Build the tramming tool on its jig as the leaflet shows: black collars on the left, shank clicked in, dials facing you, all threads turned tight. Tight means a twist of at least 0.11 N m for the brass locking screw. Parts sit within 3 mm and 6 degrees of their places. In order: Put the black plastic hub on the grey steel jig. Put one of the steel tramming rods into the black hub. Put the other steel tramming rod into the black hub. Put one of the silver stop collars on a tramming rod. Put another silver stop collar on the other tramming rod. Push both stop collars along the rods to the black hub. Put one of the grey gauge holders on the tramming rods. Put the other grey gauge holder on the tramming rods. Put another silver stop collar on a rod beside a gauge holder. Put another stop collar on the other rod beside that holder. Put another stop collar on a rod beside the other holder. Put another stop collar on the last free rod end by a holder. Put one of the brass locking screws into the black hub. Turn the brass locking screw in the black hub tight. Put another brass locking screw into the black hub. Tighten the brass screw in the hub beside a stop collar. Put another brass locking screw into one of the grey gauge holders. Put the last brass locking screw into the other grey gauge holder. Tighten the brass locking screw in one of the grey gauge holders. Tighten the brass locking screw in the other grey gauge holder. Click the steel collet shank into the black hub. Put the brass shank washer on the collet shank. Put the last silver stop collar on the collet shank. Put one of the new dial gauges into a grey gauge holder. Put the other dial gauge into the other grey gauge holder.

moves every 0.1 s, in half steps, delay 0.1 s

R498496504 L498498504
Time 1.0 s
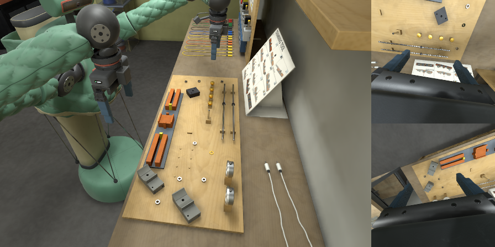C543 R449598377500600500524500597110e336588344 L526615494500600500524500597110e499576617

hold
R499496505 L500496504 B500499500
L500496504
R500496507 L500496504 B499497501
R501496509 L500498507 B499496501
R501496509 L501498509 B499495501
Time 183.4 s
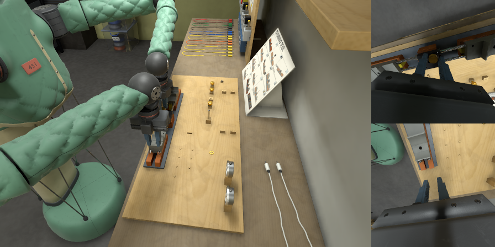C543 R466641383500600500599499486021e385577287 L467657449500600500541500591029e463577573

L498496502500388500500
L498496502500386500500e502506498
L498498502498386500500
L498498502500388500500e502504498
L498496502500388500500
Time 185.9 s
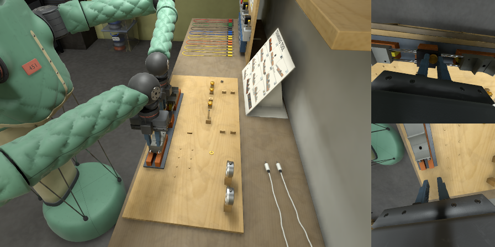C543 R466641383500600500599499486021e385577287 L467657449500600500543500590021e463577573

L498498502498614500500
L498498502498614500500e501506494
L498498502500604500500
L498498502500576500500
L498498502500552500500
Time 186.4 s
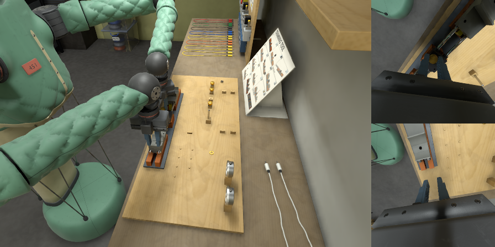C543 R466641383501600500599499486021e385577287 L467657449500600500599500516021e462577573

L498498502500540500500e503502492
L498498502500538500500
L498498502500538500500
L498498502500540500500
L498498502498560500500
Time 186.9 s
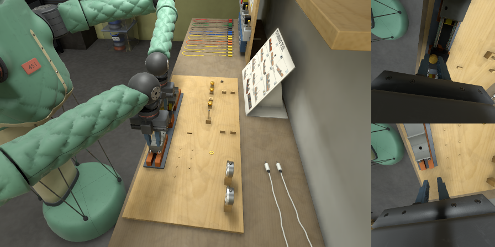C543 R466641383500600500599500486021e385577287 L467657449500600500598500480021e463576573

L498498502498588500500e501504494
L498498502500608498500
L498498502500612498500
L498498502500614500500e503506492
L498498502500612500500
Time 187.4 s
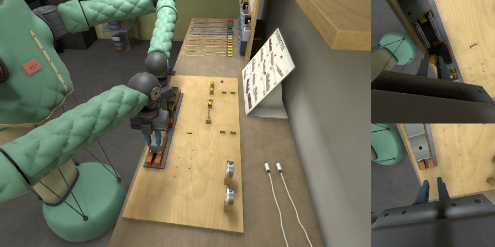C543 R466641383500600500599499486021e385577287 L467658449500600500541500409021e462576573

L498498500498612500500e502500496
L498498502498614500500
L498498502500610500500
L498498502500586498500e503508494
L498498500498558500500
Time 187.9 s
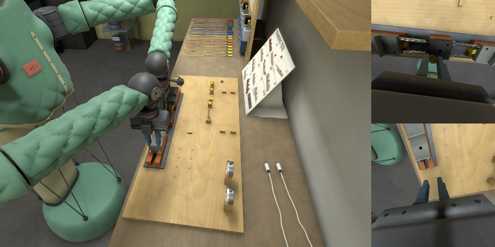C543 R466641383500600500599499486021e385577287 L467658449500600501457500410021e462576573

L498498500498544500500
L498498502500538500500
L498498502500538500500e502500496
L498498502498538500500
L498498500498552500500
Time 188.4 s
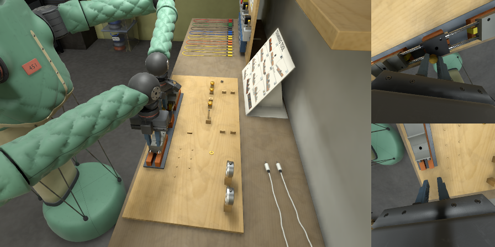C543 R466641383500600500599499486021e385578287 L467658449500600500426500433021e462575573

L498498500500580500500
L498498500500590500500e504504496
L498498500498560500500
hold
hold
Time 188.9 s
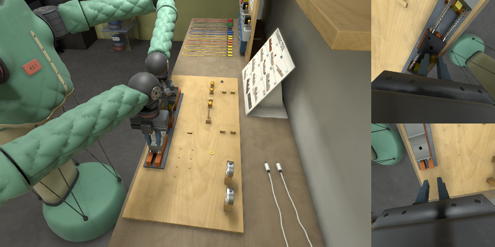C543 R466641383501600500599499486021e385577287 L467658449500600500402500482021e462575572

hold
L498498502500500500510
L498498502500500500508
hold
L498498502498498500500
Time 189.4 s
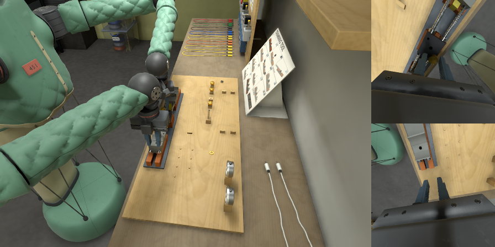C543 R466641383500600500599500486021e385577287 L467658449500600500402500483029e463575572

L498496502498486500500
L498496502500446500500
L498494502500408500500e503506492
L498496502500390500500
L498496502500386500500e502502496
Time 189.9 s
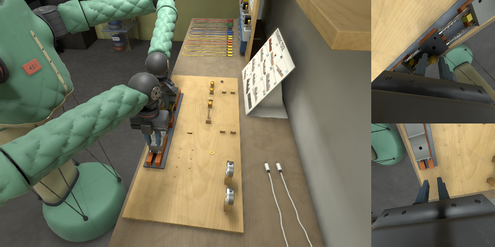C543 R466641383501600500599499486021e385577287 L467657449500600500425500434029e462576573

L498498502500386500500
L498496502500384500500
L498496502500386500500e503504492
L498498502500386500500
L498496502500386500500
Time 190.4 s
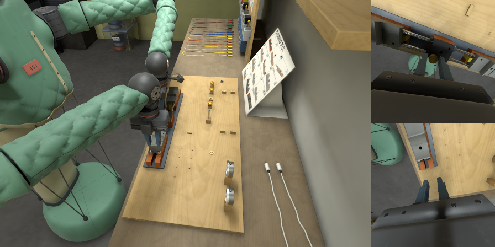C543 R466641383501600500599499486021e385577287 L467657449500600500516500401029e462575573

L496500502500386500500e503510492
L498498502500386500500
L498498502500388500500e503502490
L498498502500386500500
L498496502500386500500
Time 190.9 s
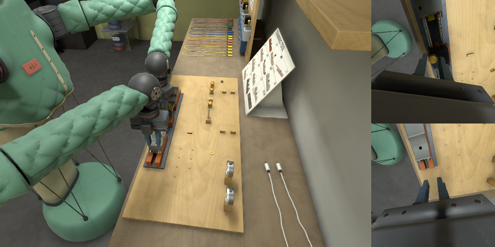C543 R466641383500600500599500486021e385577287 L467657449500600500592500461029e462576573

L498496502500386500500e503510492
L498498502500386500500
L498498502500384500500e503506492
L498498502500388500500
L498496502498388500500e501502494
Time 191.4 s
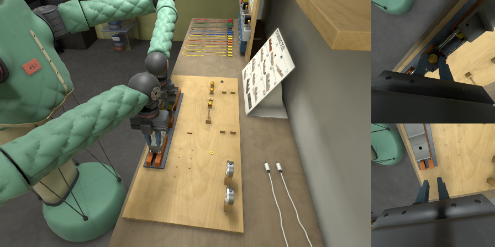C543 R466641383500600500599500486021e385577287 L467657449500600500582500557029e463576573

L496498502498386500500
L498498502500388500500e503506494
L498498502500388500500
L498496502500386500500e503506492
L496498502498384500500
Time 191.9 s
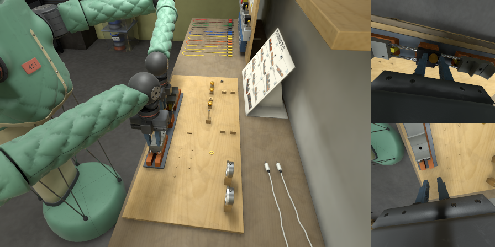C543 R466641383500600500599500486021e385577287 L467657449500600500495500600029e463577573

L498496500498386500500e502506496
L498498502500388500500
L498498502500386500500e503504492
L498498502500386500483
L498498502500414500500
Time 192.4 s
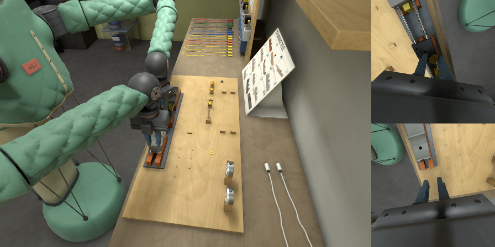C543 R466641383501600500599499486021e385576287 L467657449500600500413500549025e463576573

L498498502500458500500
hold
hold
L498498502498528500500e501502494
L498498502498572500500
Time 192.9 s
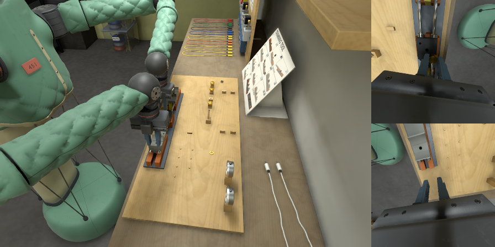C543 R466641383500600500599499486021e385577287 L467657449500600500407500537021e463577573

L498498502500604500500e502500496
L498498502500612500500
L498498502500612500500
L500498502500614500500e503506494
L500498502500614498500
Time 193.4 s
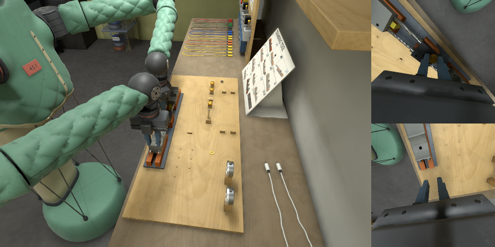C543 R466641383501600500599499486021e385577287 L467657449499600500487500599021e462577573

L500498502500612498500e503504492
L500498502500616500500
L500498502500612500500e502500496
L500498500498614500500
L500498500498614498500e502504496
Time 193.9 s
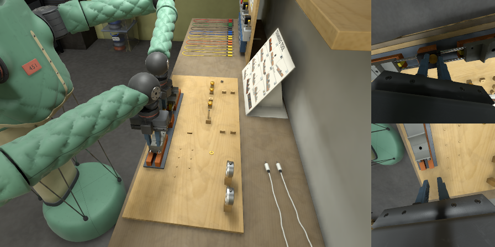C543 R466642383500600500599500486021e385578287 L467657449499600500571500570021e462576573

L498498500498614498500
L498498500498614500500e503508492
L498498500500614500500
L498498500500612500500e503504494
L498498500498612500500
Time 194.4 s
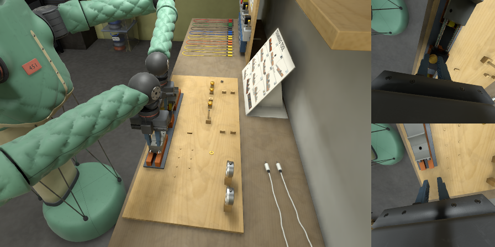C543 R466641383500600500599500486021e385577287 L467657449500600500597500477021e462576573

L498498500498612500500e502504496
L498498500498616500500
L498498500500616498500e503506492
L498498500500614498500
L498500500498614500500e502502498
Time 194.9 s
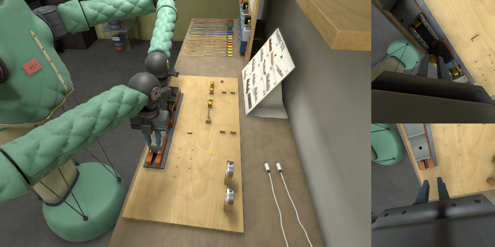C543 R466641383501600500599499486021e385577287 L467657449500600500533500406021e463576572

L498500500498614500500
L496500500500614500500
L498500500500612500500e503506494
L498500502498612500500
L498500502498614500500
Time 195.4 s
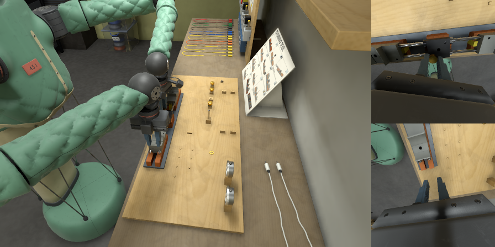C543 R466641383501600500599499486021e385577287 L467657449500600500438500422021e462575572

L498500502500614500500e503508494
L498500502500606500500
L498500502498568500500
hold
L498500502500504500500
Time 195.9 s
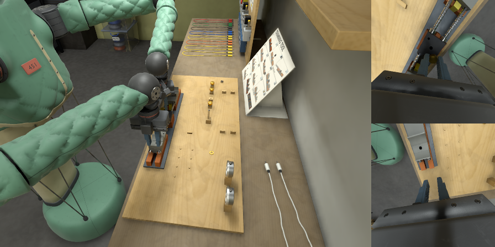C543 R466641383500600500599500486021e385577287 L467657449500600500402500482021e462576573

hold
L498498502500500500500
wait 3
L498498502500500500510
L498498502500500500507
hold
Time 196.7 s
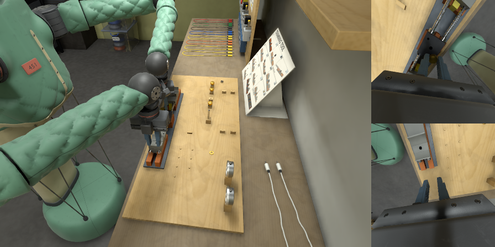C543 R466641383500600500599499486021e385577287 L467657449500600500402500482031e462576573

hold
L498496502500496500500
L498498502500462500500
L498498502500420500500e502506498
L496500504500394500500
